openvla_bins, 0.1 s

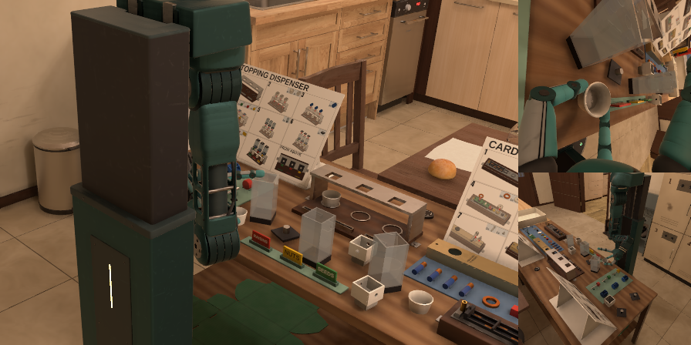R -52 95 1693, 80 53 28, 33 0 -94, 107, tips 0 -37 152, 100 58 134, -28 16 152. Base. Camera 883, 6 -90 -43

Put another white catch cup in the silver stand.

134 111 118 125 141 125 158 128 128 128 128 128 128 128 128 128 128 128 128
